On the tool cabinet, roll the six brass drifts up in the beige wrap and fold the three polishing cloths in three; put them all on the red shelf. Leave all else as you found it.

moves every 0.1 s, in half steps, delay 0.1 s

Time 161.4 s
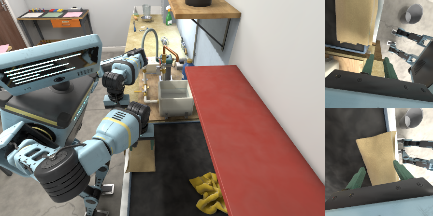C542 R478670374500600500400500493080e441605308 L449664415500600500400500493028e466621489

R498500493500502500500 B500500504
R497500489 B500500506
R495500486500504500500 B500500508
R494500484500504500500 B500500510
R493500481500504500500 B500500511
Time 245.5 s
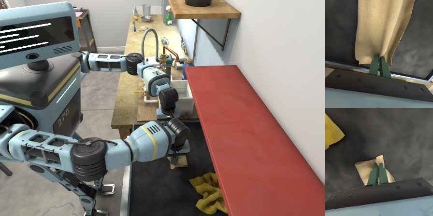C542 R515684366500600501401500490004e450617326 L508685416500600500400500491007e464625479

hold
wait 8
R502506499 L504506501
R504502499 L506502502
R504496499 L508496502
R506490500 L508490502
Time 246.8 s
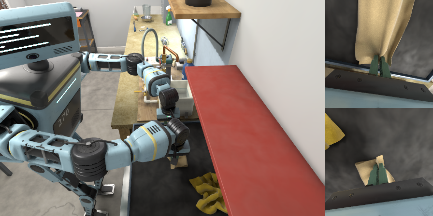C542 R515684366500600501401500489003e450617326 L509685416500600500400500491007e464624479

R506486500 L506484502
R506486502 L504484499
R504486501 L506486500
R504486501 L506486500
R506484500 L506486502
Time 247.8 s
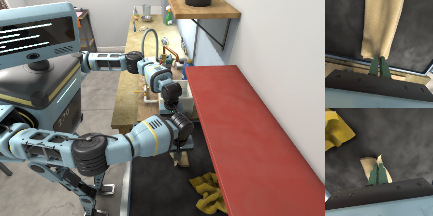C542 R518676366500600501401500490003e450614329 L512677417500600500400500491007e464621477

R502498501 L500498500
hold
hold
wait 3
R500498500 L500498500
R501494498 L502496501
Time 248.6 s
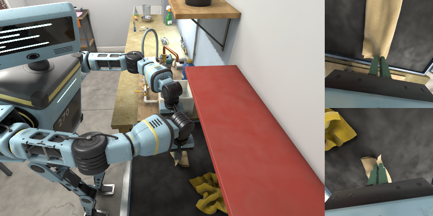C542 R518676367500600500401500490003e450614329 L512676417500600500400500491007e464621477

R501490498 L502492501
R502490499 L500492500
R502488501 L500490500
R502488501 L502490501
L502492501
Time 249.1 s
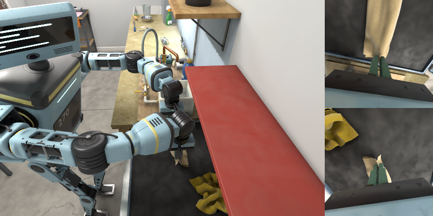C542 R518673366500600501401500490003e450612330 L512674417500600500400500491007e464619477

R501496498 L500496500
hold
hold
R500498500
hold
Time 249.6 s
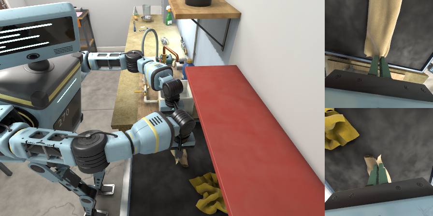C542 R519672366500600501401500490003e450612330 L513673417500600500400500491007e464619477

hold
hold
hold
R498502499 L496502499
R496506499 L490504499
R494510498 L486508498
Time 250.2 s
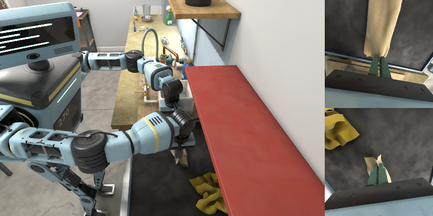C542 R518673366500600501401500490003e450612329 L512673417500600500400500491007e464619478

R494512498 L486510498
R494512498 L486514498
R496512499 L488516499e498500506
R496512501 L492516500
R496510501 L494512500
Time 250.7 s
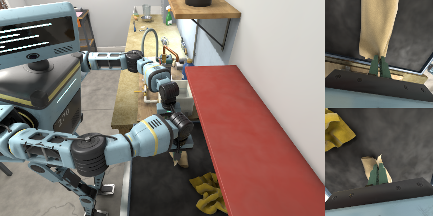C542 R517676366500600501401500490003e450613328 L508677416500600500400500491007e464620479

R496510499 L496514501
R498506499 L498508499
hold
hold
hold
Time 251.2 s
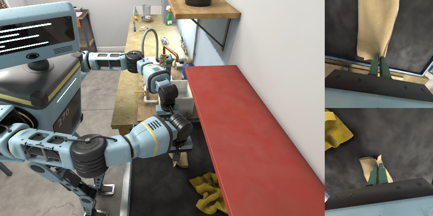C542 R517677366500600500401500490003e450614327 L508679416500600500400500491007e464621480

hold
L503496503500500500535
L507492506
R500500500
hold
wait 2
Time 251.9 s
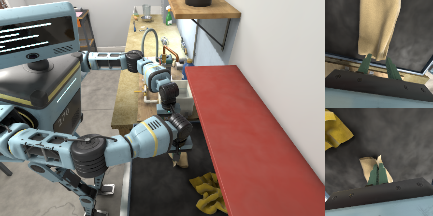C542 R517677366500600501401500490003e450614327 L509678417500600500400500491042e464621480

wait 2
R496502499
R494504498
R492508498
R490510499
R492508500 L502500501
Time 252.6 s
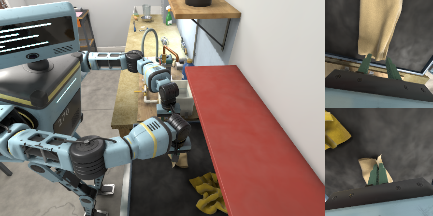C542 R515679366500600501401500490003e449615326 L509678417500600500400500491042e464621480

R494504498
hold
hold
hold
hold
R498494499500500500530
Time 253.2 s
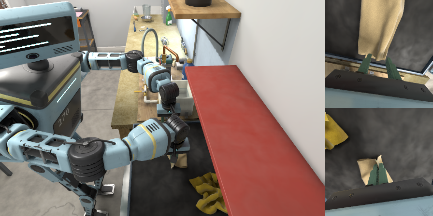C542 R514680366500600501401500490003e449615325 L509678417500600500400500491042e464621480

R496488499
R496490499
hold
R500500500
L500500500
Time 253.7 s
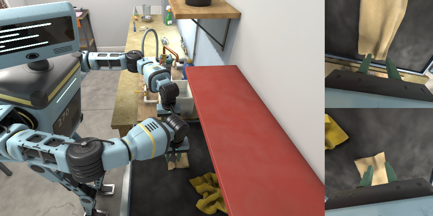C542 R514678365500600501401500490033e449614324 L509678417500600500400500491042e464621480

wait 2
R499500498500500500494 L498500499500500500481
R498502493 L499504498
R496504491 L499506498
R494504490500500500504 L497506497
R494504490500500500514 L497506497
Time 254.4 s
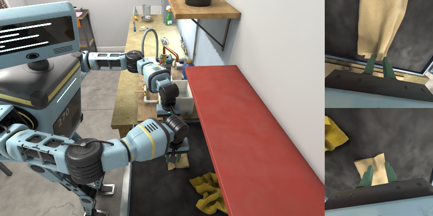C542 R513678364500600501401500490027e448614322 L508679416500600500400500491023e464621480

R497502489 L499508498
R496504491500500500487 L499508498
R496506491 L498508499
R496508491 L500508500
R496508491 L500508500
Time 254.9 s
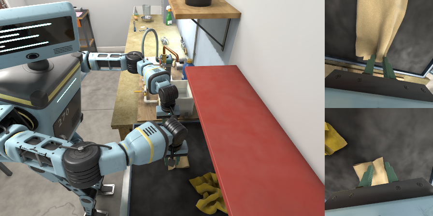C542 R512680361500600501401500490028e447614319 L508681416500600500400500491023e464622479

R497508495 L500508500
R499508498 L500508500
R498510499 L500506500
R498510499 L500506500
R498510499 L500508500
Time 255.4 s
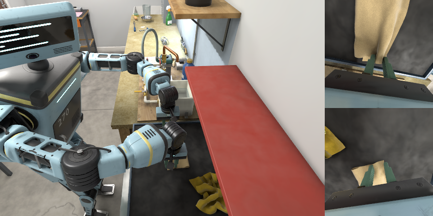C542 R511682360500600501401500490028e447615318 L508682416500600500400500491023e464623479

R500500500 L500500500
hold
hold
hold
hold
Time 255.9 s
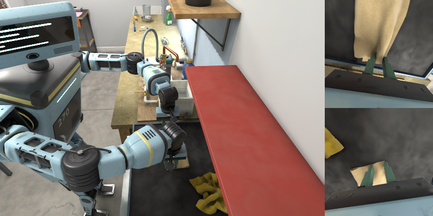C542 R511682360500600501401500490028e447615318 L508682416500600500400500491023e464623479

hold
hold
R502506501
R502510501
hold
R500502500
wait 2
R504500499500500500490 L504502499500500500490
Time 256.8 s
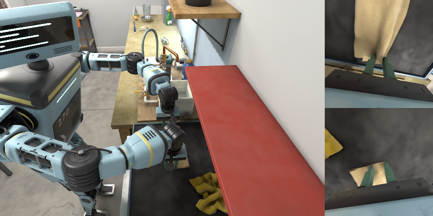C542 R511683360500600501401500490028e447616319 L508682416500600500400500491023e464623479

R510500501500500500490 L506502500500500500490
R512502501500500500490 L508502500500500500493
R510502501499500502491 L508502500500500500494
R506500500500500500491 L504502501500500500494
R502500501500500500495 L500502500500500500495
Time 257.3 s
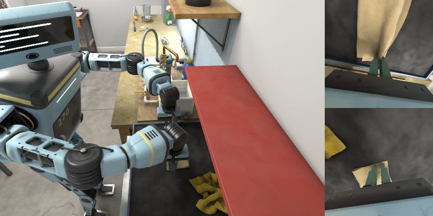C542 R514683360500600500401500490009e448617321 L509682416500600500400500491004e464623478

R502500501
hold
hold
hold
R502496501 L504498501
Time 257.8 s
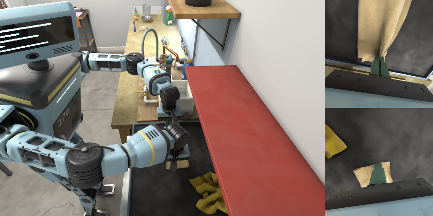C542 R514683360500600500401500490000e448617321 L509682416500600500400500491002e464623478

R506490502 L506496502
R508484502 L508492500
R510482503 L508490500
R510482501 L510488501
R510480501 L510488501
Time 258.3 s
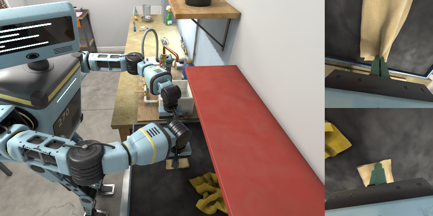C542 R516680361500600501401500490000e449615324 L511680416500600500400500491002e464622477

R512480501 L510488501
R512480503 L508490500
R510482503 L508490500
R508486500 L508492500
R506490500 L506494502
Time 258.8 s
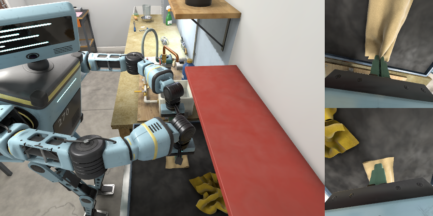C542 R519674361500600500401500490000e450614327 L514677416500600500400500491002e464621475

R504492501 L504496501
hold
hold
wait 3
R491504502500500500532
R481508503
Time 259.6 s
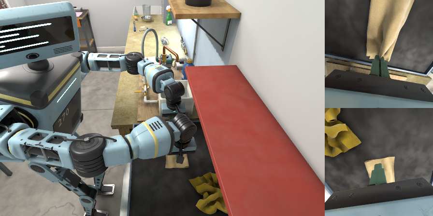C542 R519673362500600500401500490000e449613327 L514677416500600500400500491002e464621475

R472510505
R467512506
R465518505
R468522504
R476526504
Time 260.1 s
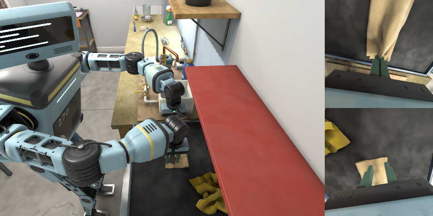C542 R511677363500600500401500490032e447613319 L514677416500600500400500491002e464621475

R487528501500500500500
R496524501
R500516500
R500508500
hold
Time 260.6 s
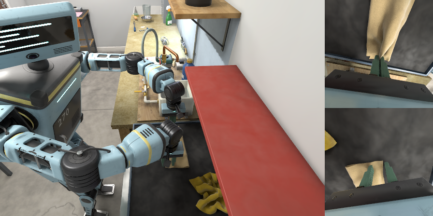C542 R508683363500600500401500490032e447616318 L514677417500600500400500491002e464621475

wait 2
R500502500
R500504500
R500506500
R500508500
hold
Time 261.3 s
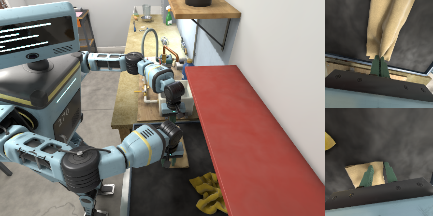C542 R508684363500600500401500490032e447616318 L514677416500600500400500491002e464621475

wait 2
R500506500499500502489
R506506500
hold
R502506501
R500508500
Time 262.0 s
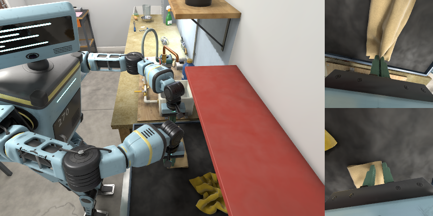C542 R509684363500600500401500490021e447616319 L514677417500600500400500491002e464621475

hold
hold
R502506499500500500490
R506508500
R508508500
R504506501499500502497
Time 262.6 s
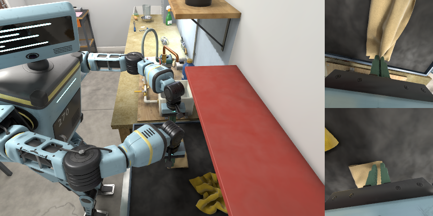C542 R510684363501600500401501490010e447616320 L514677417500600500400500491002e464621475

hold
R498506499499500502504
hold
hold
hold
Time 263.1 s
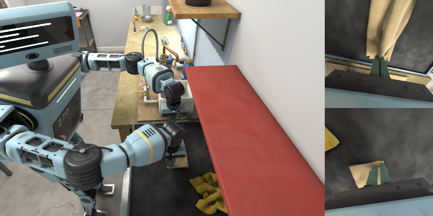C542 R511684363500600500401500490009e448617320 L514677417500600500400500491002e464621475

hold
hold
R502508499500498500495
R506508500500498500495
R506508500
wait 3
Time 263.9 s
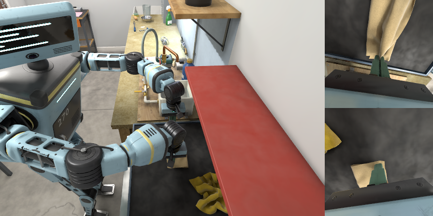C542 R512684363501600500401501489000e448617321 L514677417500600500400500491002e464621475

R502496501
R501490502
R503480505
R502472509
R502472515
R505478522 L500500500
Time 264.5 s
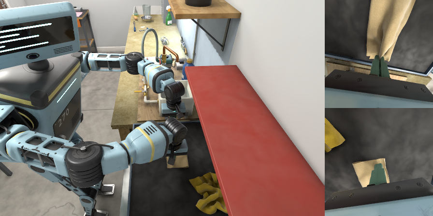C542 R512679365500600500401500489000e448614322 L514676416500600500400500491002e464621475

R506484518
R503490511
hold
R499500502
hold
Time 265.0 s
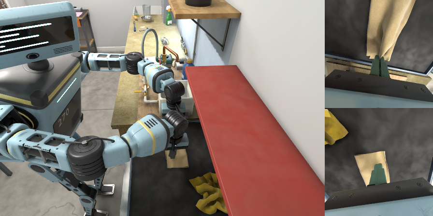C542 R513676368500600500401500489000e449613325 L514676416500600500400500491002e464621475

hold
R499498504500500500540
R500494506500500500540
R500496506500500500540
R499500502500502500534
hold
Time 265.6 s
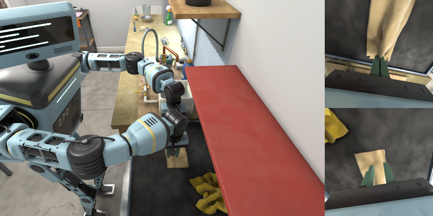C542 R513675369500600500401500490041e449613326 L514677416500600500400500491002e464621475

hold
hold
R497504495500498500479
R494510490
R490516485
R488520484
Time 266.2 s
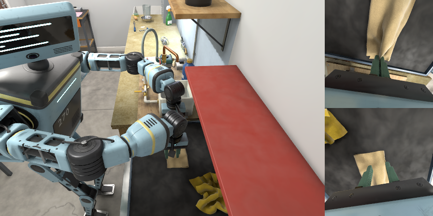C542 R512676368501600500401500489025e448614323 L514677416500600500400500491002e464621475

R489524487
R492526490
R497522495
R499514498
R500506500
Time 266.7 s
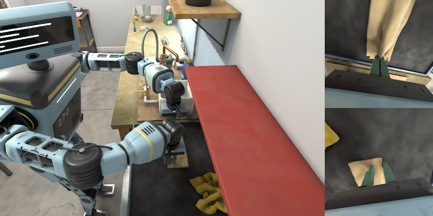C542 R510682365500600500401500489025e448616320 L514677416500600500400500491002e464621475

hold
hold
R500502500
R500504500
R500506500
R500506500
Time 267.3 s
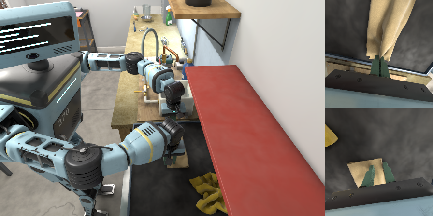C542 R510683365500600500401500489025e448617320 L514677416500600500400500491002e464621475

R500506500
R500506500
hold
hold
R496506499499500502490
R492506498499500502490
